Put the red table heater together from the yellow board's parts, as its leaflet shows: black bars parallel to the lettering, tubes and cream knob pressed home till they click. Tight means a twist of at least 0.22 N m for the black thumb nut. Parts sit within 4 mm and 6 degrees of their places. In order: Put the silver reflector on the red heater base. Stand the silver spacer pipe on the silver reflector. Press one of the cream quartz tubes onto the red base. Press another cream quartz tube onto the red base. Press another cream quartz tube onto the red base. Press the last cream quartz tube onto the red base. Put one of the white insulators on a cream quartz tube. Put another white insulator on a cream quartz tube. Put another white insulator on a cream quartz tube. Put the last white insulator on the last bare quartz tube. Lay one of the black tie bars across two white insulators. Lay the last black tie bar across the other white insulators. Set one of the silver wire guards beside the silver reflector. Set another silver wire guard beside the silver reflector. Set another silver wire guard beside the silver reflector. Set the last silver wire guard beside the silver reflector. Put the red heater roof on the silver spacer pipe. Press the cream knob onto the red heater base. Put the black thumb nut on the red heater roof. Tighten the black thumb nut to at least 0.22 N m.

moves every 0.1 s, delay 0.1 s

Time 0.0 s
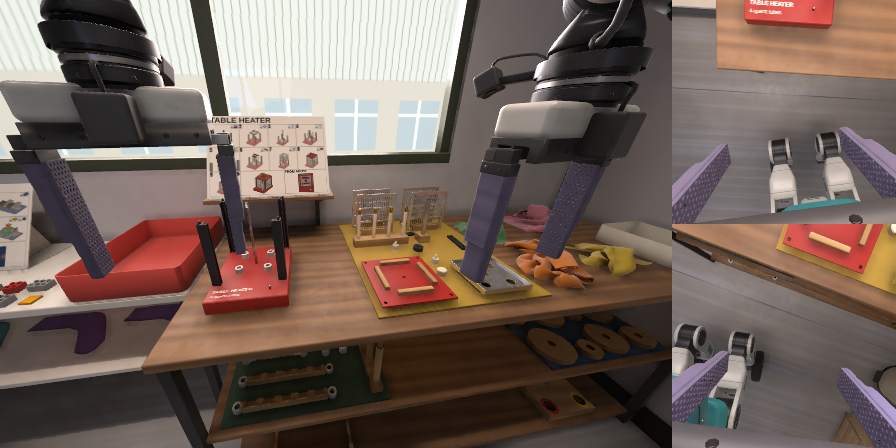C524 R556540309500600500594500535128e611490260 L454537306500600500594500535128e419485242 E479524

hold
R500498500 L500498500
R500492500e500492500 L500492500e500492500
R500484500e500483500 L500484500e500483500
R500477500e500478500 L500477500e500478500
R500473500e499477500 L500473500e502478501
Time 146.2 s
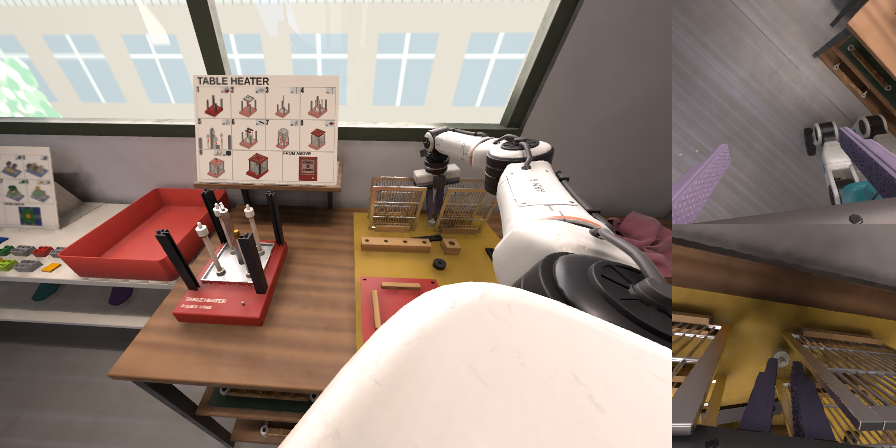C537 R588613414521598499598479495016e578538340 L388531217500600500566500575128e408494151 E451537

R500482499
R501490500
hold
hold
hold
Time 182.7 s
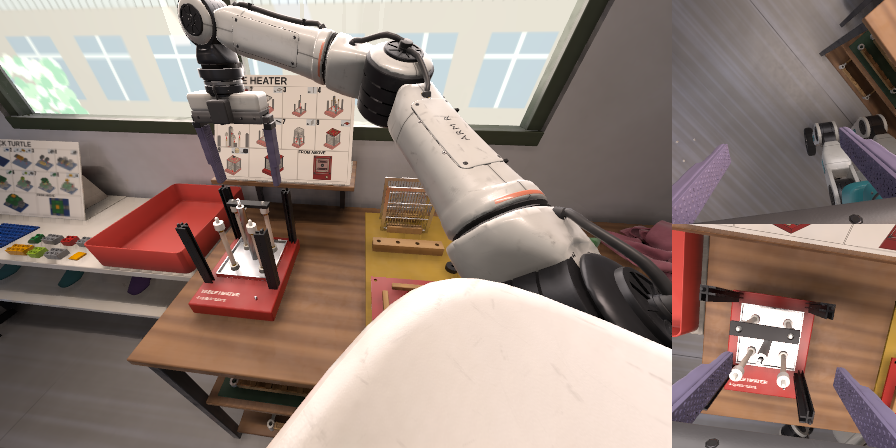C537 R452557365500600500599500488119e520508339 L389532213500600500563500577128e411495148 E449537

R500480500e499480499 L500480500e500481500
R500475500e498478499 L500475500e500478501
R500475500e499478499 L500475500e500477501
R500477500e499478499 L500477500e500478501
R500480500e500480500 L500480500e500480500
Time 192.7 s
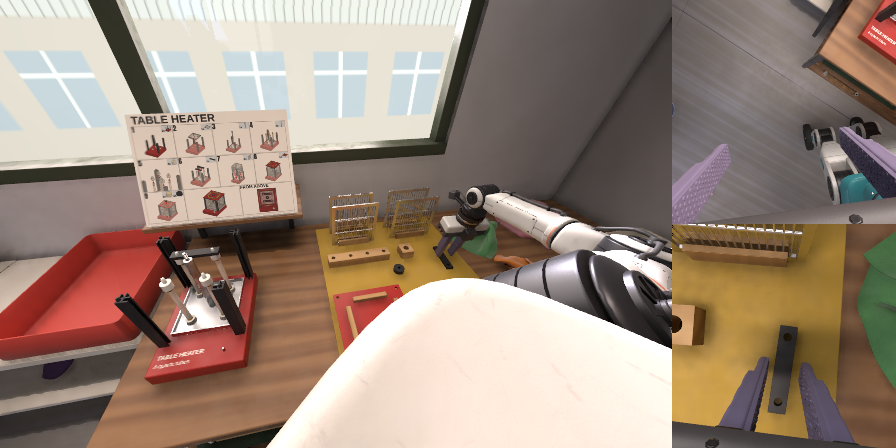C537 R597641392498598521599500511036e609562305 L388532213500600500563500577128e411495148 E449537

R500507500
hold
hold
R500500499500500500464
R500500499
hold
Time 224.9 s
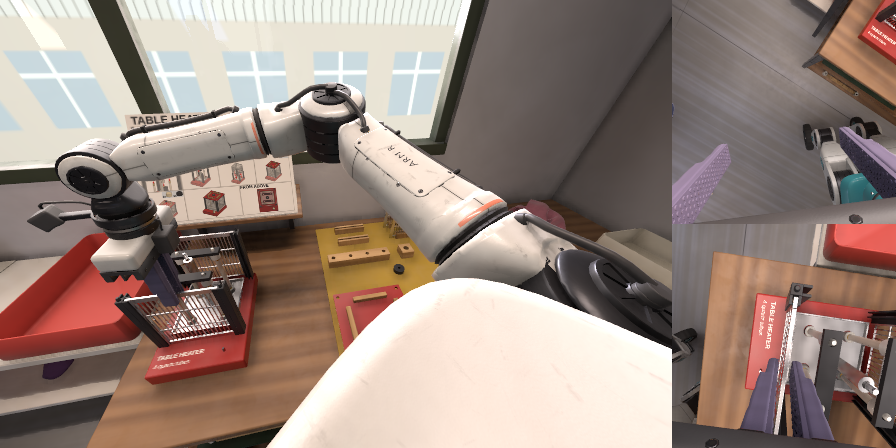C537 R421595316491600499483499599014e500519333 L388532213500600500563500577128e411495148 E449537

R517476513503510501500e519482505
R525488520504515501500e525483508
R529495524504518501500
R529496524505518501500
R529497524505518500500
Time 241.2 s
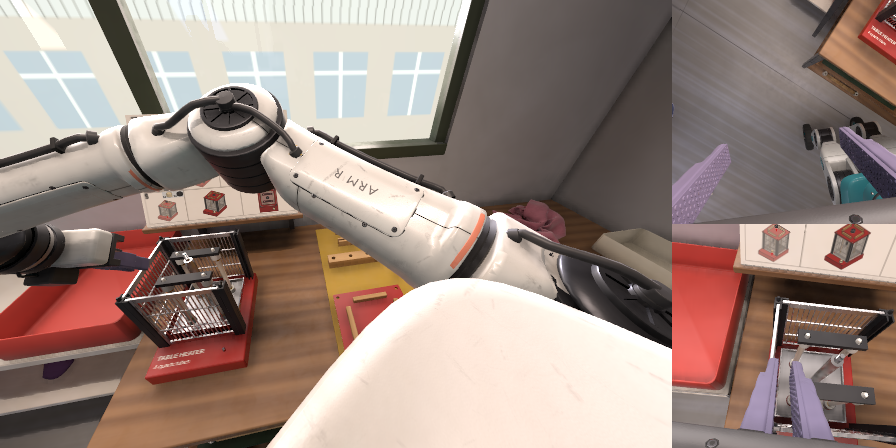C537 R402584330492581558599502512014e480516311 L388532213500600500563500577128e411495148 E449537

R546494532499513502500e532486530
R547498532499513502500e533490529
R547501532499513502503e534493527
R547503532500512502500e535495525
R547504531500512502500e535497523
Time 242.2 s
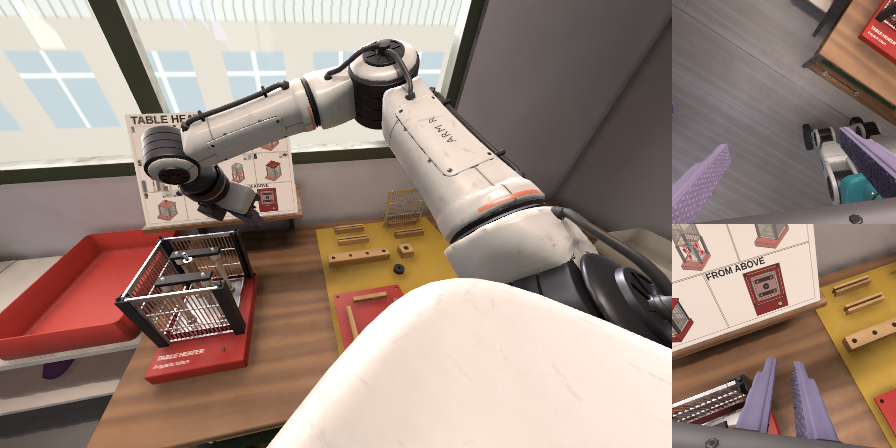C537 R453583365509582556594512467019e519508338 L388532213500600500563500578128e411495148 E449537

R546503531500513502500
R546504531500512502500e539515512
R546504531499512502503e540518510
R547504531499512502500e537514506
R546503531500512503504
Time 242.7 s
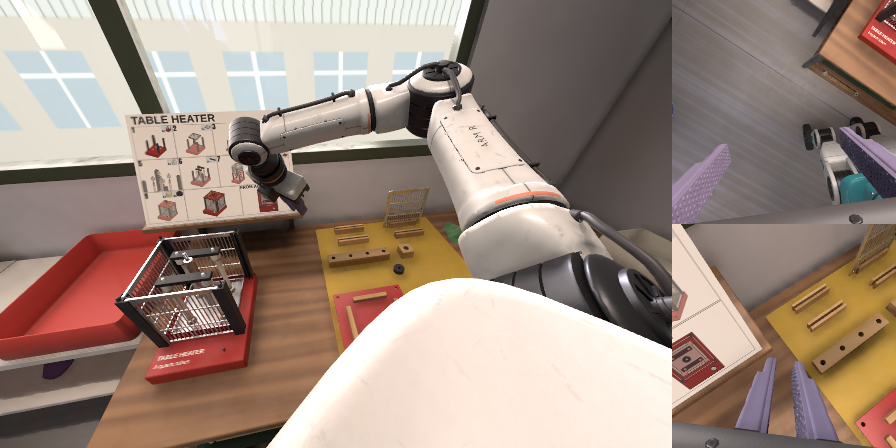C537 R478585382517584552583516446019e540514345 L388532213500600500563500578128e411495148 E449537

R545503531500512503500e535517502
R546503531500512502500e531519501
R546504531500512502500e527515499
R545504531500512502500e525511497
R546503531500512503500e523510496
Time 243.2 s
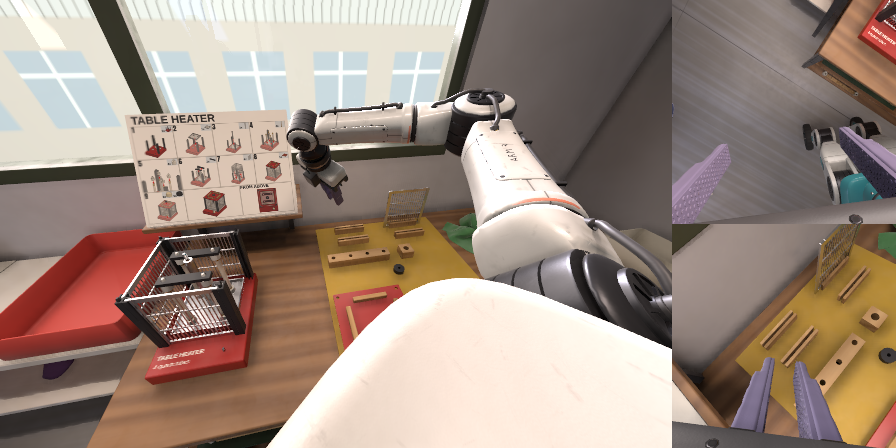C537 R504587399524586546568519429023e559523345 L388532213500600500563500577128e411495148 E449537

R546503530499512503503
R546504530499512502500
R545504531500512502504
R545504531501512503500
R545503530500512503504
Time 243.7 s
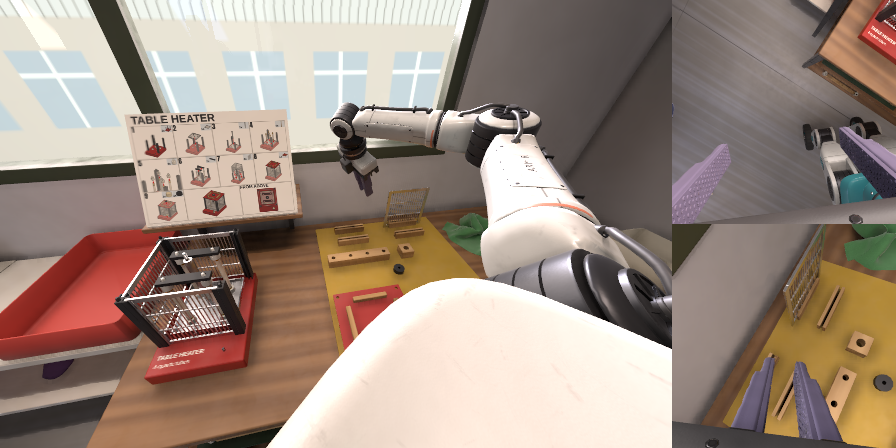C537 R529589415529588538549521415025e569528344 L388532213500600500563500577128e411495148 E449537

R545503530500512502500
R544503531500512502500
R543504530500512502500
R539503527500511502500
R529502521501508502500
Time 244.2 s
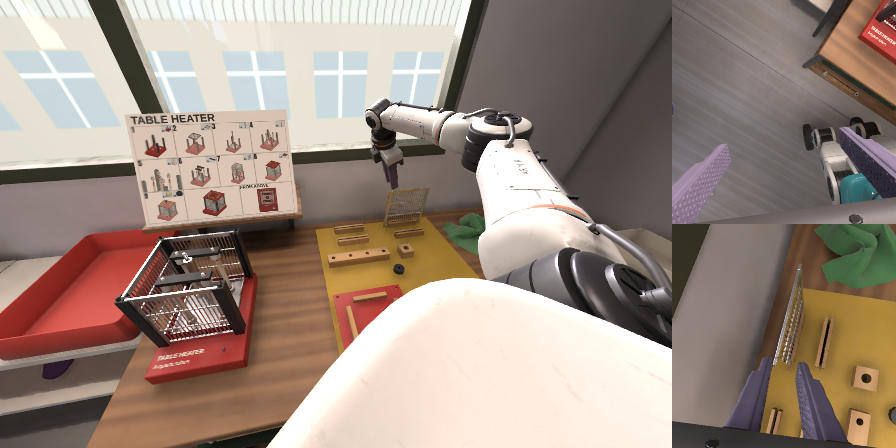C537 R554591432532590530526522406029e566530345 L388532213500600500563500577128e411495148 E449537

R517501514501504501500
R507500507501502500500
hold
hold
hold
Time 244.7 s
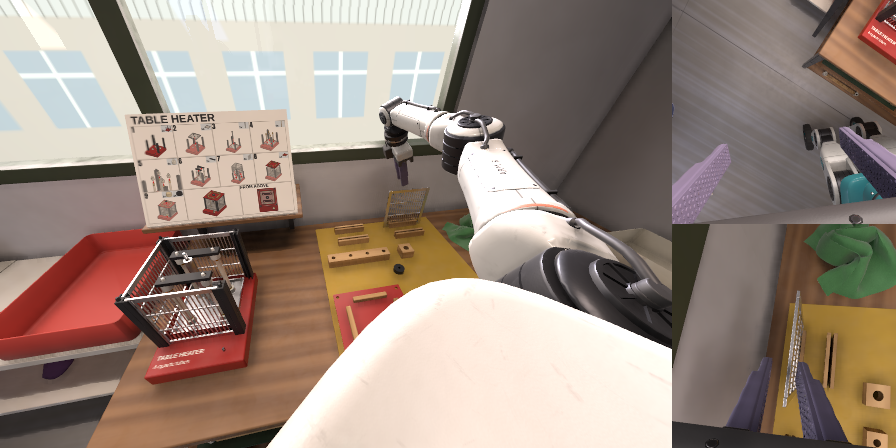C537 R563592438533590527517522404029e559531347 L388532213500600500563500577128e411495148 E449537

R500508501500499500497
R499517501500499500493
R499523500e500505501
R499524500e499506501
R499520500e499507501
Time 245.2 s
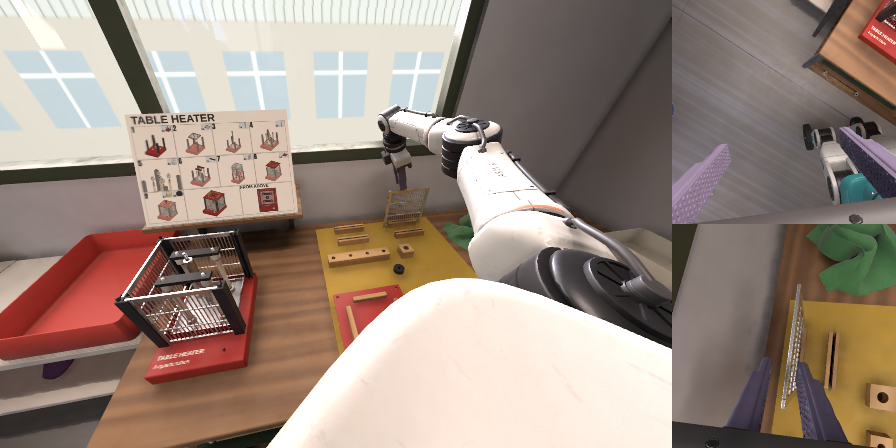C537 R563598438533590528518522404029e559533347 L388532213500600500563500577128e411495148 E449537

R499514500e499505501
R500507500
hold
hold
R500500500500500500478
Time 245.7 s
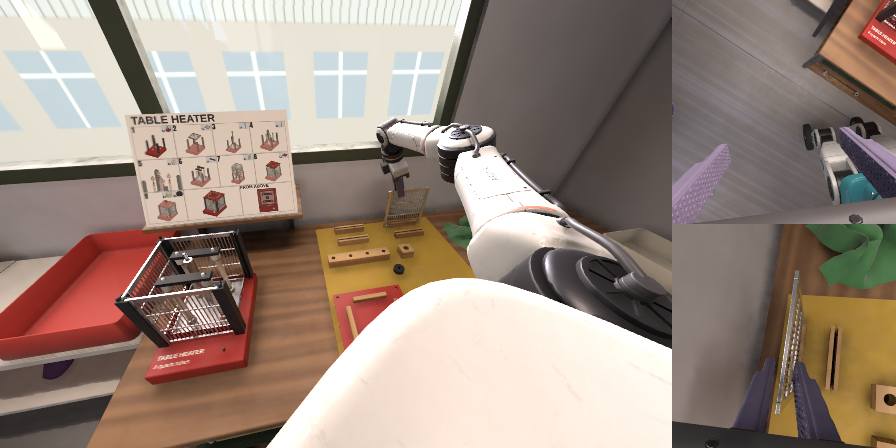C537 R562605438533590528518523404022e559535347 L388532213500600500563500577128e411495148 E449537

hold
hold
hold
hold
hold
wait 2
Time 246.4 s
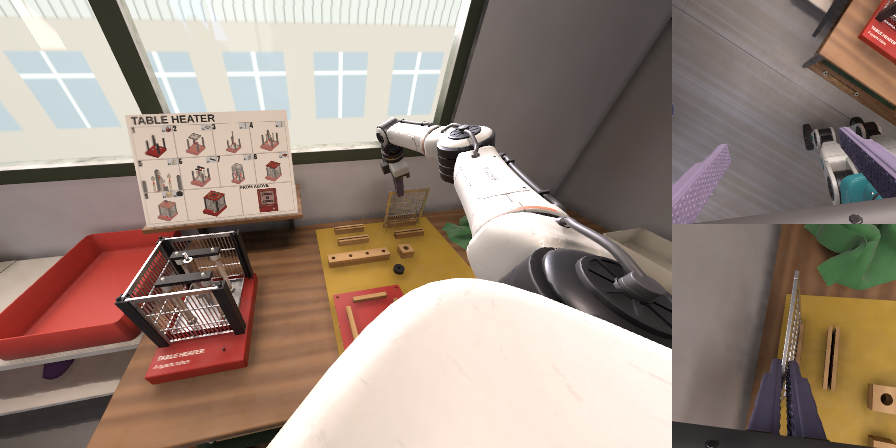C537 R563605438533590527519521404007e558535347 L388532213500600500563500578128e411495148 E449537

R500494501
R500487498
R502484491
R503483485
R503479483
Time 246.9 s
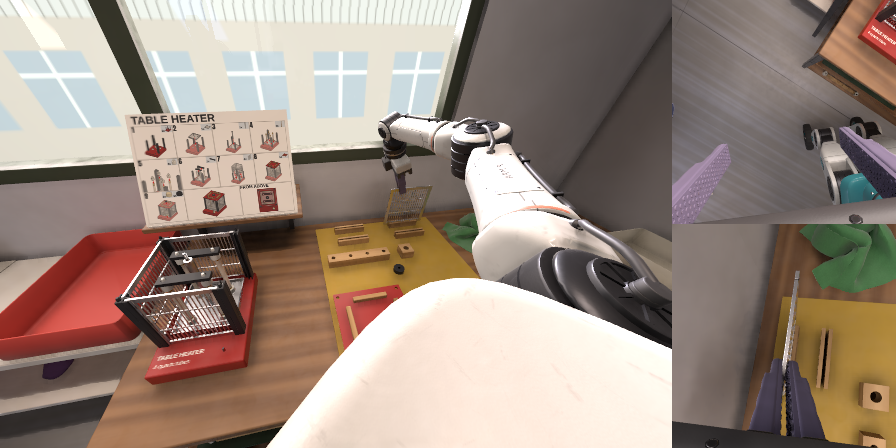C537 R563600434533590526519521404005e563533346 L388532213500600500563500577128e411495148 E449537

R499475482501498500500
R485481475499494499500
R470489469499489498500
R463496465499486498500
R461498464498484498500
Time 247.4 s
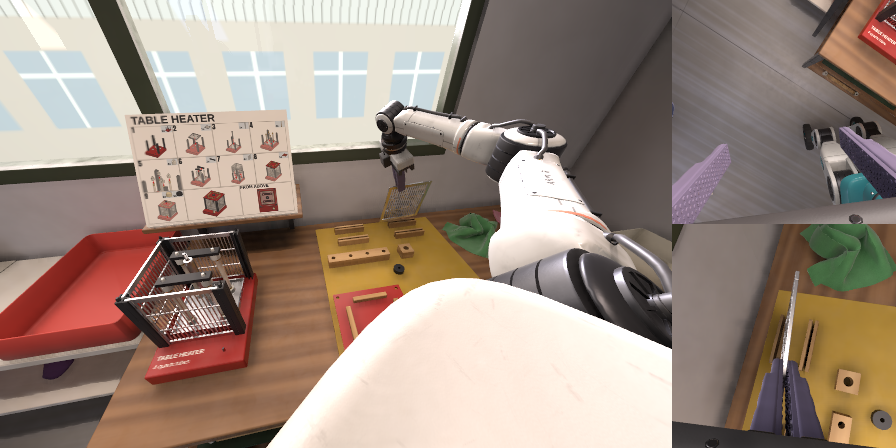C537 R555591421531590531530522407004e578534340 L388532213500600500563500578128e411495148 E449537

R461500463497484498500
R460500463497485498500
R460500462498485498500
R459499462498484498500e496494501
R459499462497484498500
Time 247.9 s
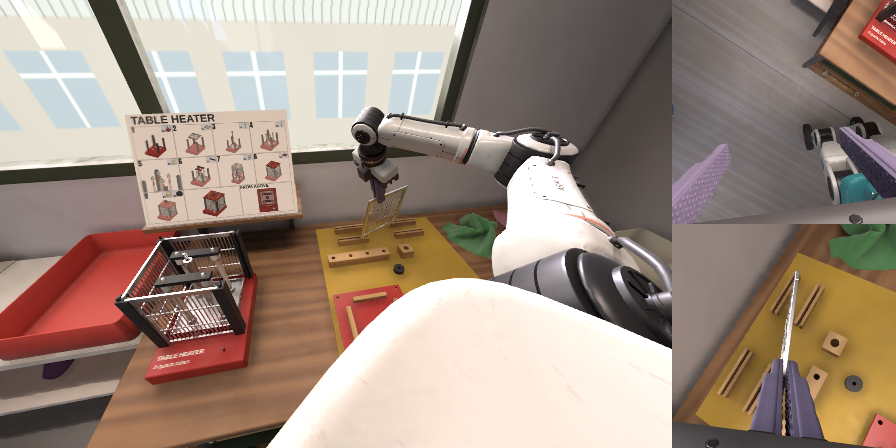C537 R534591401525589537557518420004e582536338 L388532213500600500563500577128e411495148 E449537

R459499463498484498500
R460499463498484497500
R459496465498485498500e480487508
R457494466498485498500e477482508
R456492467498484498500
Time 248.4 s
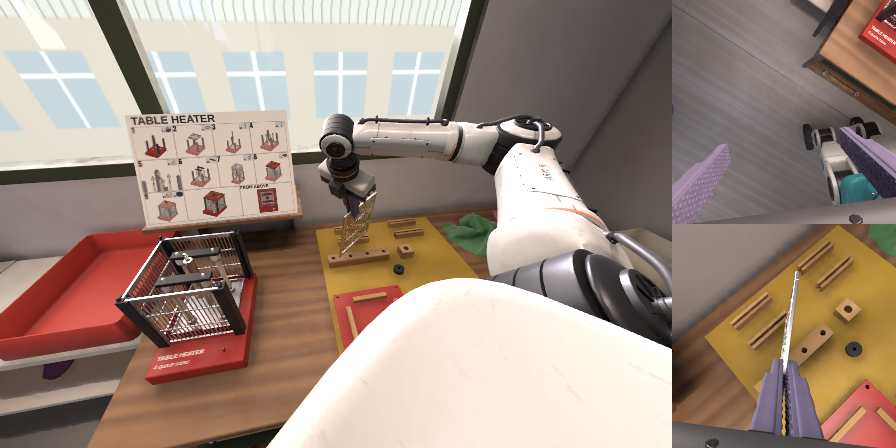C537 R511590381517590540578512439004e575531341 L388532213500600500563500578128e411494148 E449537

R457492467498484498500
R457491467498485498500
R457490468499485498500
R457488469499484498500e464479502
R458484470498485498500
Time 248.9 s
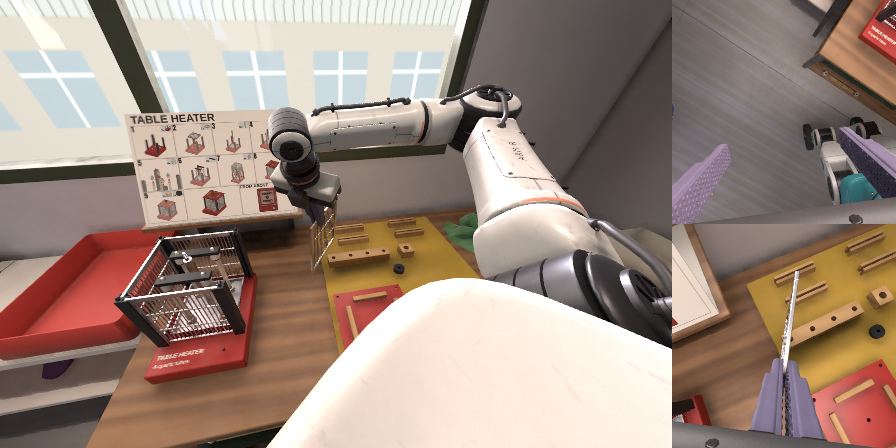C537 R488584363509591542593507464004e558521345 L388531213500600500563500577128e411494148 E449537

R459480471498486499500
R459477473499486499500
R460473474499486499500
R462469476499487499500e468480490
R465466478499488499500e471478487
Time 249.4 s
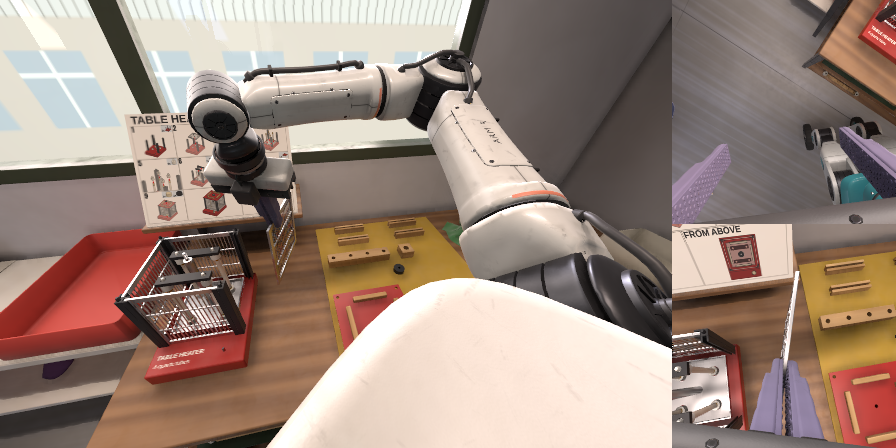C537 R465572348501592540599503490004e539511343 L388532213500600500563500577128e411494148 E449537

R469462481500490499500
R472458483500491499500
R473456484500491499500
R474457485500491500500
R475471485500492500500
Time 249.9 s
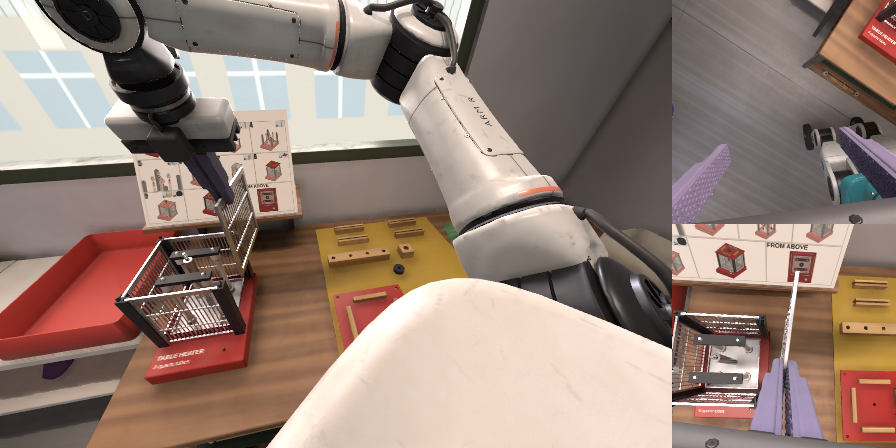C537 R449550338496592538600500509004e524500336 L388532213500600500563500577128e411495148 E449537

R477487487500492499500
R485503492
R495512498e498501500
R500510501
hold
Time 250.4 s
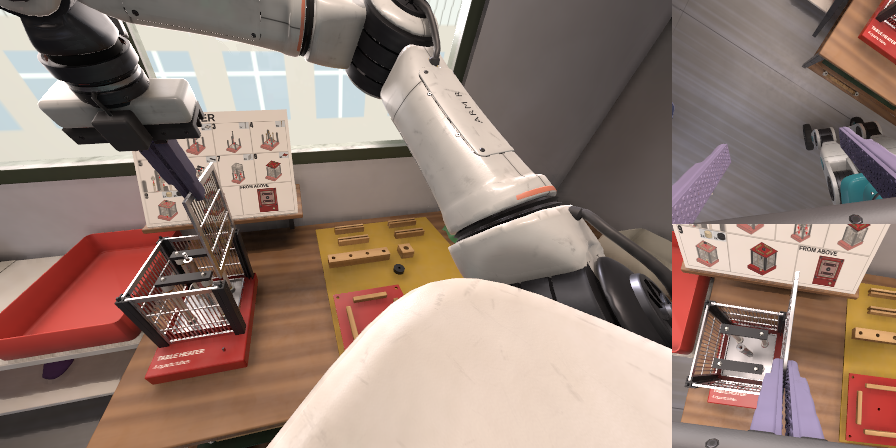C537 R441548334494593537598499517004e516498331 L388532213500600500563500577128e411495148 E449537

hold
hold
R500503500
R499506499
R499507499
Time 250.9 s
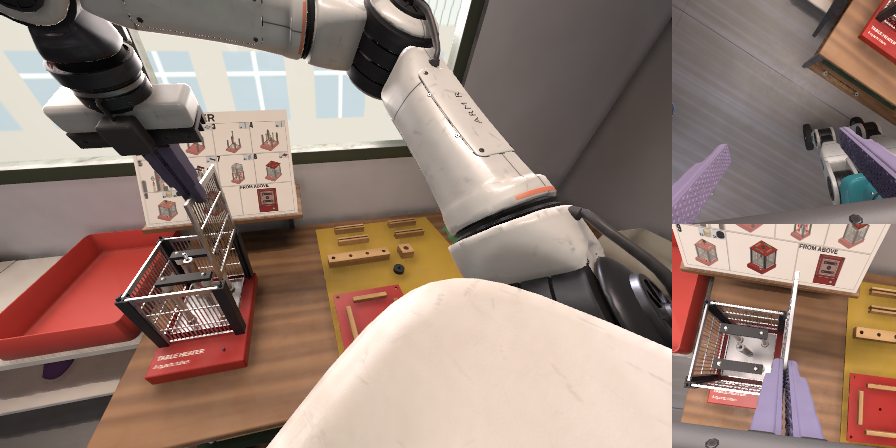C537 R441549334494593537598500517004e516498331 L388532213500600500563500577128e411495148 E449537

R499506499
R500505500
R500505500
hold
hold
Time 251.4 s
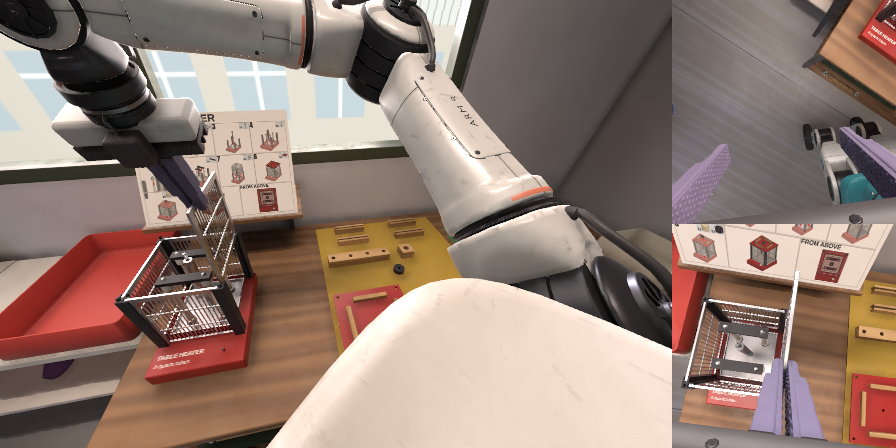C537 R441553334494593537598500517004e516499332 L388532213500600500563500577128e411495148 E449537

hold
R500506500
R500514500
R500523500
R500529500
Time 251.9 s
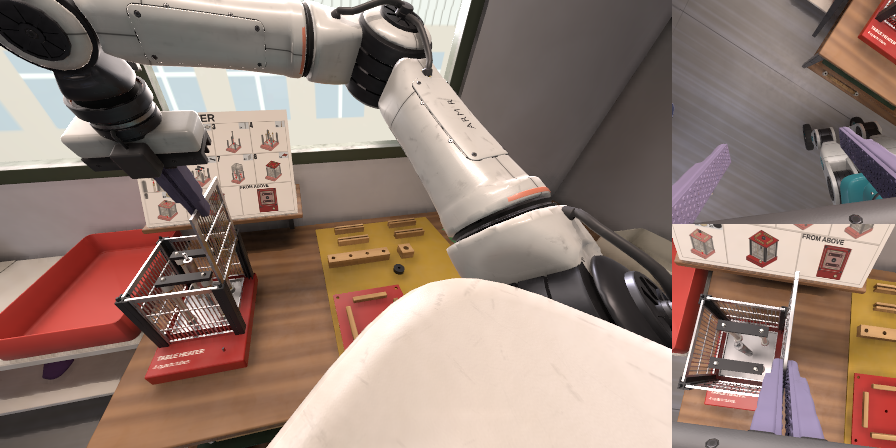C537 R441557334494593537598500517004e515501333 L388532213500600500563500577128e411495148 E449537

R500535499e499511506
R501538500e499512506
R501539500e498514506
R500538500
R500538499
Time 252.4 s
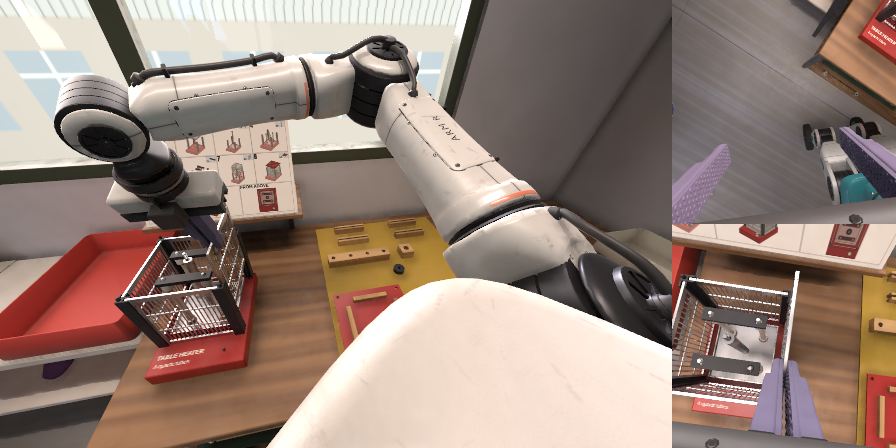C537 R441577334494593537598500517004e515508336 L388532213500600500563500578128e411495148 E449537

R500537499500500501500
R500532499
R500524500
R500515500
R500509500
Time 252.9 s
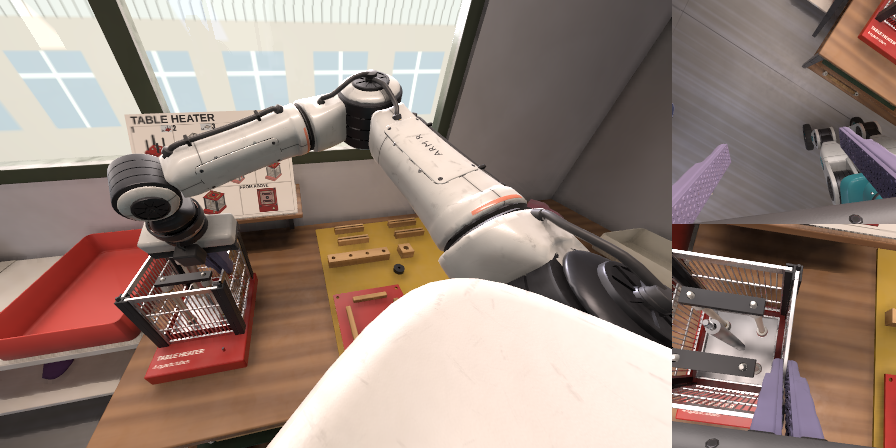C537 R441594333493593537598500517004e513516339 L388531213500600500563500577128e411494148 E449537

R500505499
hold
hold
R500501500500500500510
Re499495498
R500500500
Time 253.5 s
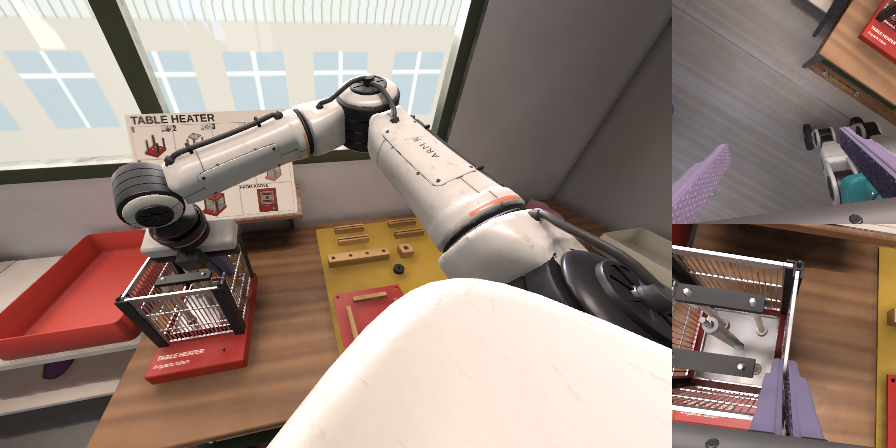C537 R441595334493592538598500517004e512517339 L388532213500600500563500577128e411495148 E449537

hold
hold
hold
hold
hold
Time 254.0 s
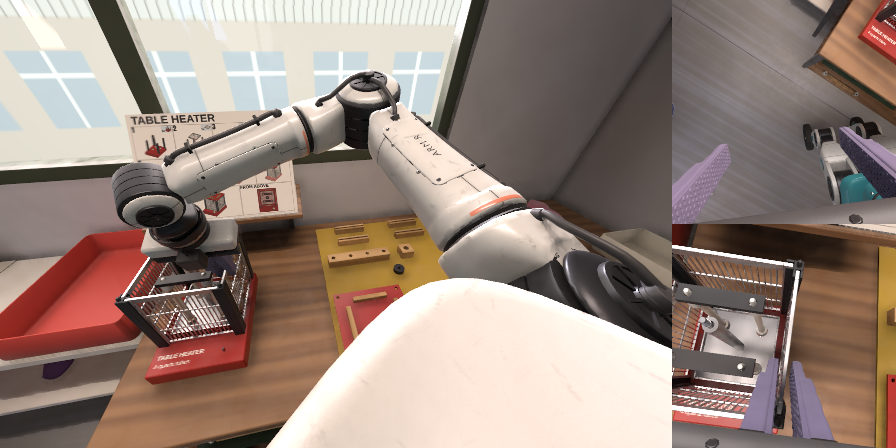C537 R441596333493592538598500517014e512516339 L388532213500600500563500577128e411495148 E449537

hold
R500498500
R501494500
R503483502500498500500
R507474506500496500500
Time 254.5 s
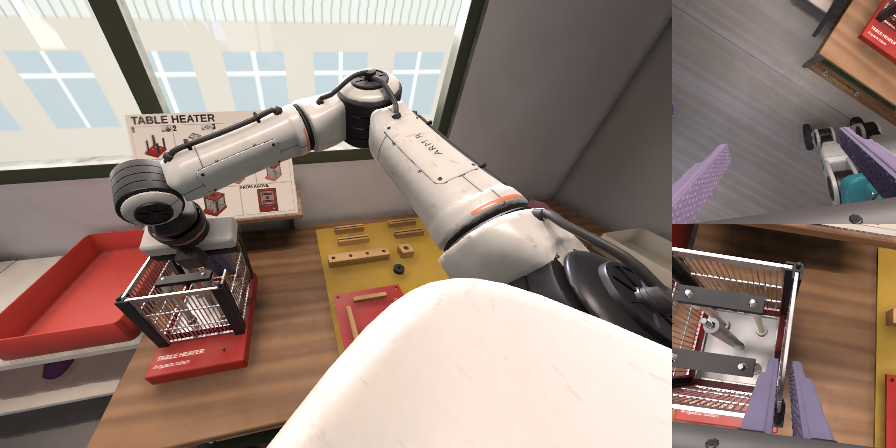C537 R441594333493592538598500518014e512515339 L388532213500600500563500578128e411495148 E449537

R516481513500490500500
R525495520501485501500
R529505522501483501500
R530509520501482501500
R530513517501482501500
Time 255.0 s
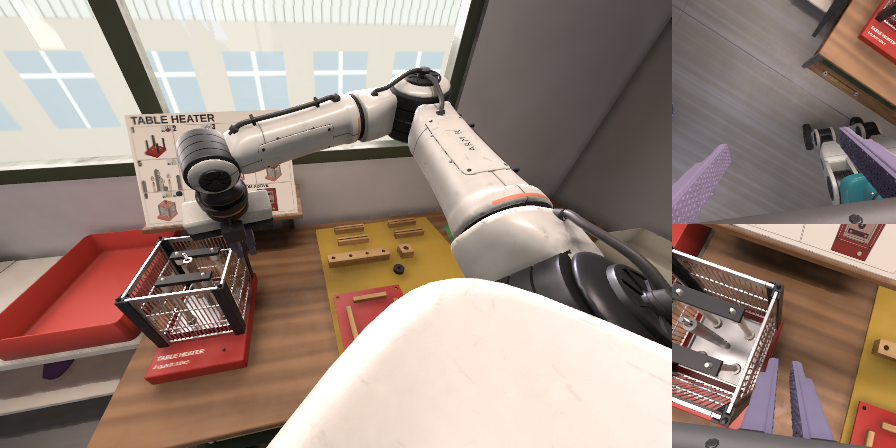C537 R452589342482592536591502541014e531516344 L388532213500600500563500577128e410495148 E449537

R530516516501482501500
R530518515501482501500e553519500
R531518513501483501500
R531517510501483501500
R532518508501482501500
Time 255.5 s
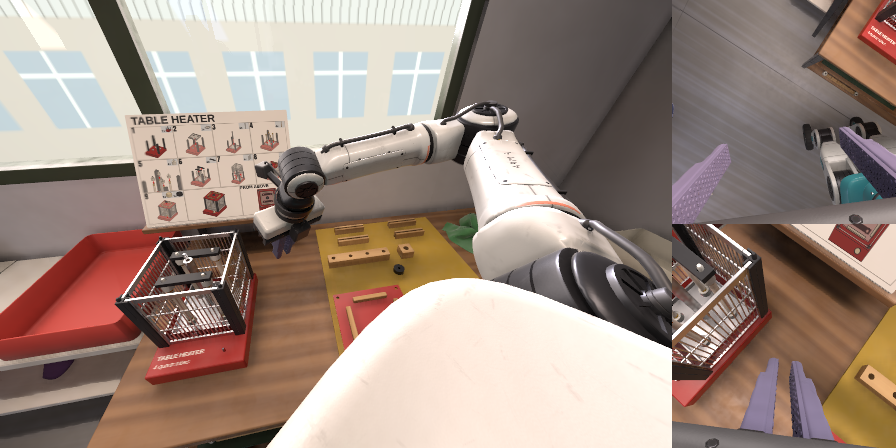C537 R469598350469590529572503569014e560526346 L388532213500600500563500577128e411495148 E449537

R532518507501482501500
R532518505501482501500
R533518503501482501500
R534518502501482501500
R534517500501482501500
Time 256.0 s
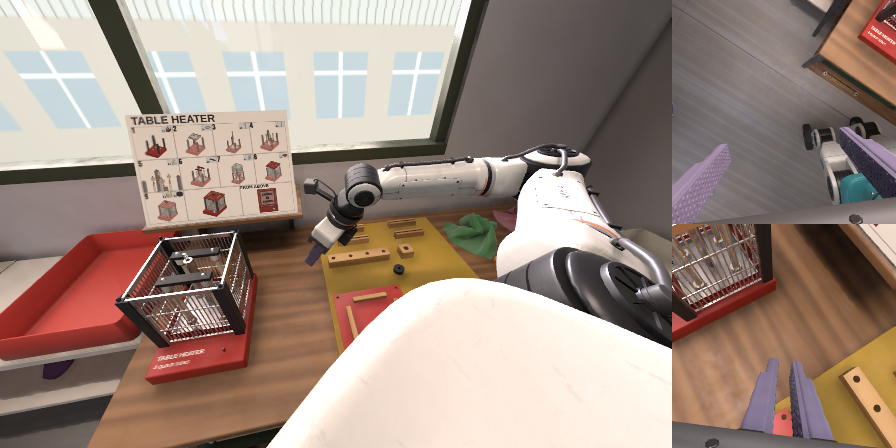C537 R487607353458589518545503589014e587540335 L388532213500600500563500577128e411495148 E449537

R534517499501482501505e532521468
R534517497501482501500
R535518495501482501512
R536518494501482501500
R536518492502482501509e517510471
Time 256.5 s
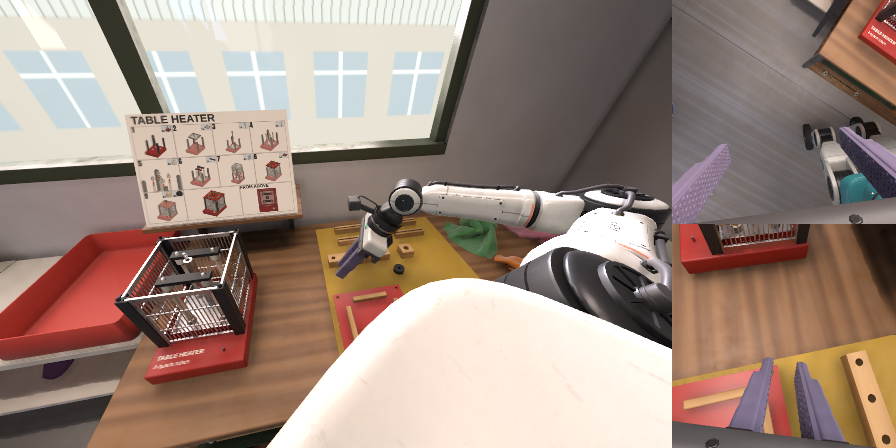C537 R506617351452588504513502599026e604550317 L388532213500600500563500577128e411495148 E449537

R536518491502482501500e514510473
R535517491501483501503e510508478
R527513493500487500500e507504485
R518508495501491500500
R509504497501495500500
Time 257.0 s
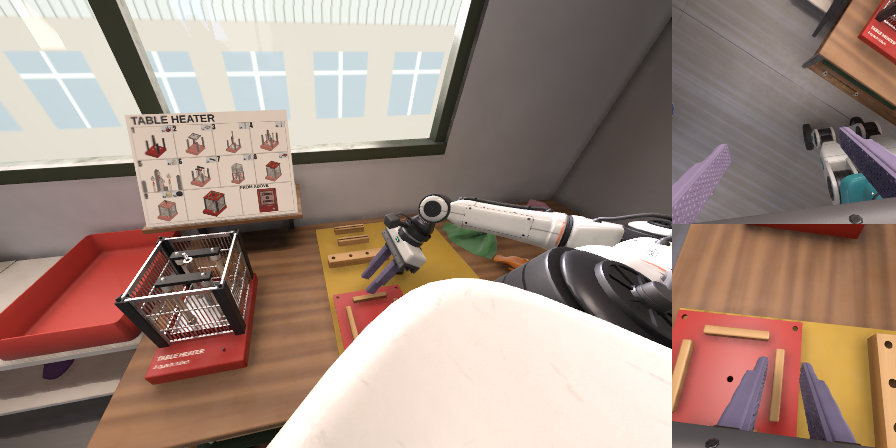C537 R523625347450586492484500599038e612554304 L388532213500600500563500577128e411495148 E449537

R503502499
hold
hold
R499508500500500499495
R499517500500500499492
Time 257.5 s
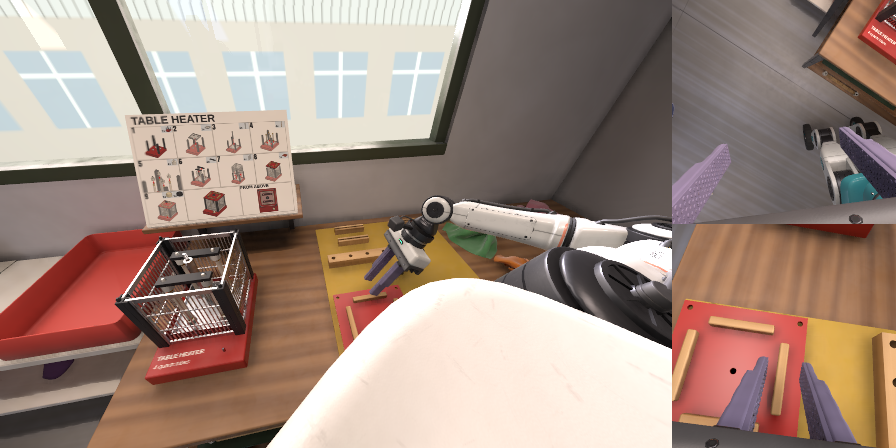C537 R524626347451586491481500598038e612554302 L388532213500600500563500577128e411495148 E449537

R500522500
R500523500e497503505
R500520500e497505504
R500514500
R500507500
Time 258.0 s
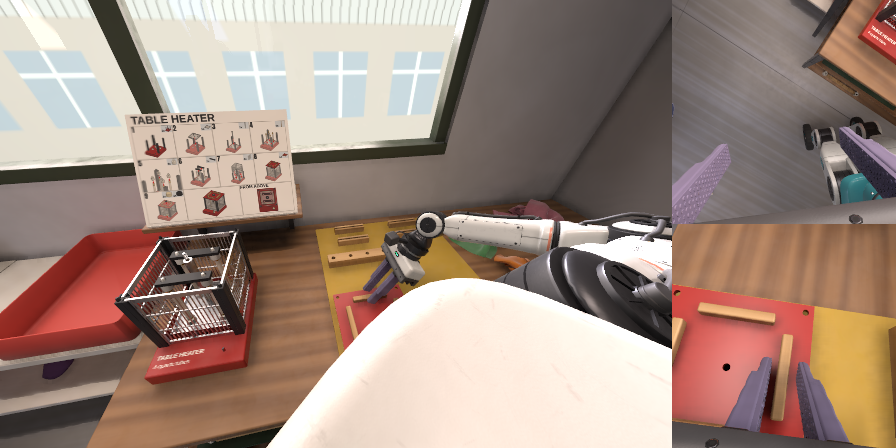C537 R524637346451587491481500598030e611555306 L388532213500600500563500578128e411495148 E449537

R500502500
hold
R500500500500500500470
hold
hold
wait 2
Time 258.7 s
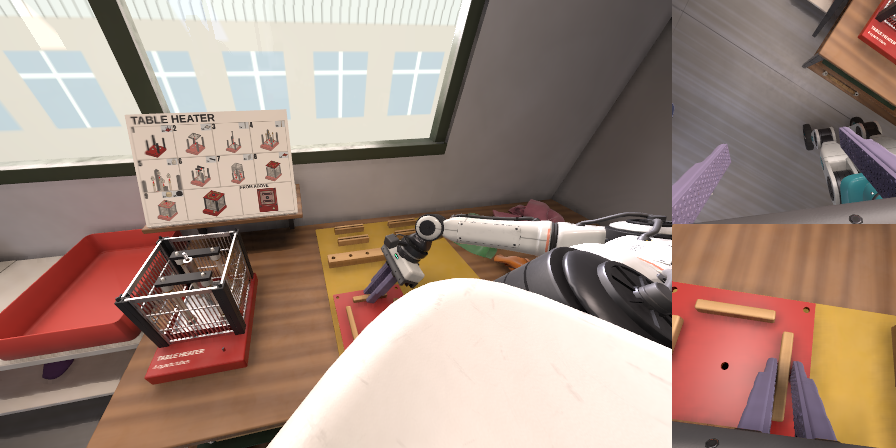C537 R524638346451587491481500598014e610555306 L388532213500600500563500577128e411495148 E449537

hold
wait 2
R494483501
R487466501
R475460501
R465462502e487494524
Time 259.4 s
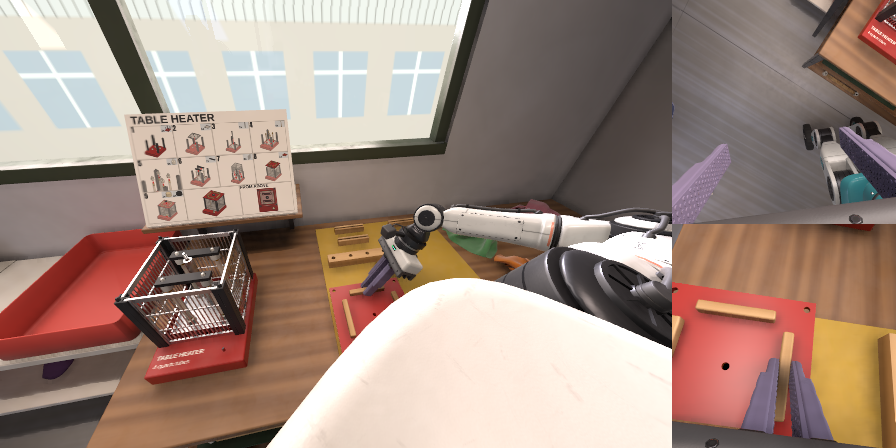C537 R520629347452587491481499598013e610554306 L388532213500600500563500577128e411495148 E449537

R459464503e483494529
R458464503
R459464503
R459464503
R460464503
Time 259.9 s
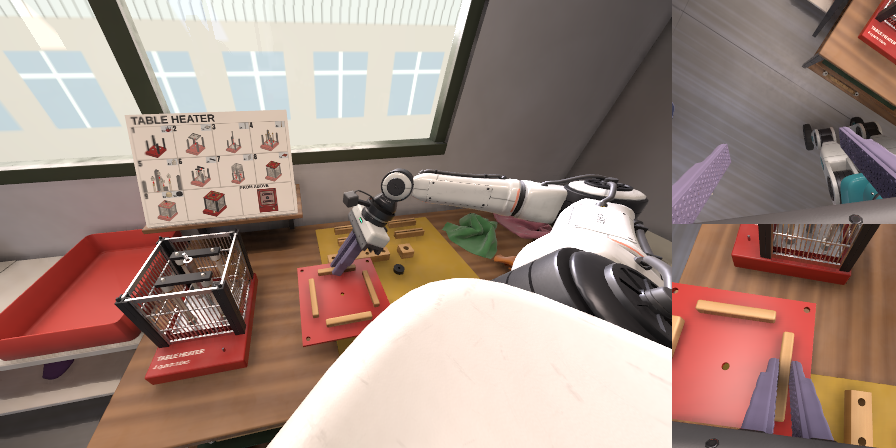C537 R498610348452587491481500598013e601548322 L388532213500600500563500577128e411495148 E449537

R459464503
R459464503
R459465503
R458467503
R456471503
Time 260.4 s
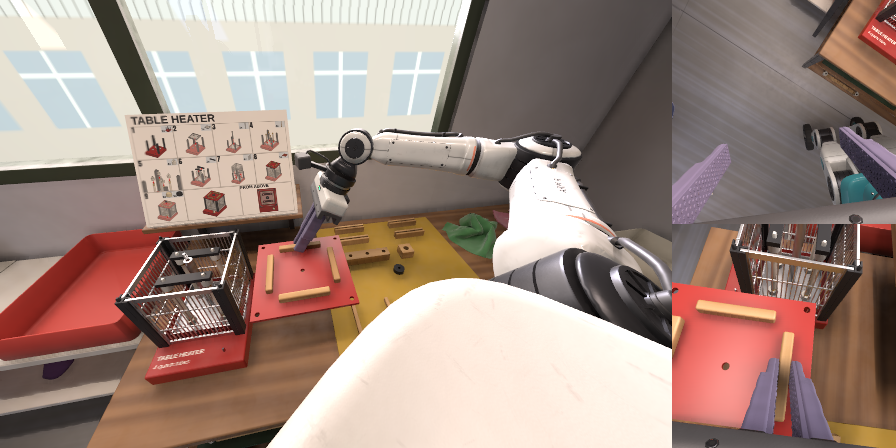C537 R476591350452587491481500598013e583537337 L388532213500600500563500577128e411495148 E449537

R453477503500501501500e458473515
R451483503
R449486504
R448489504
R447490505
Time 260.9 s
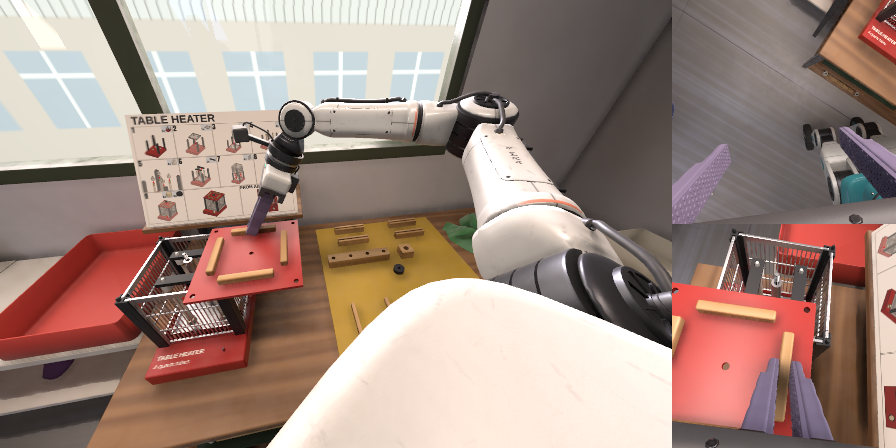C537 R449581352452587491482500598013e559524346 L388532213500600500563500577128e411495148 E449537

R447490504e448487499
R448490504
R449490505
R456496504
R465502503
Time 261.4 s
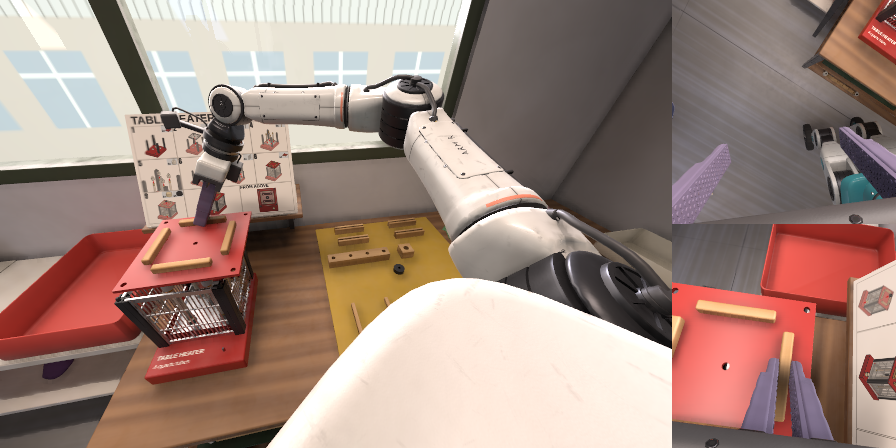C537 R420576354452587491482500598013e529518345 L388532213500600500563500577128e411495148 E449537

R481509503
R494514502
R501510502
hold
hold
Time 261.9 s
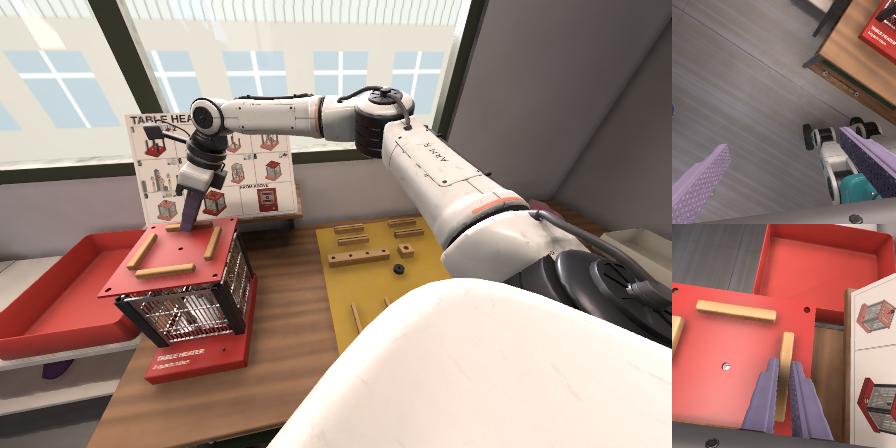C537 R413581355451587492482499598013e519521343 L388532213500600500563500577128e411495148 E449537

hold
R501502500498501499500
R501505500497501499500
R501507499
R501507499e500500500
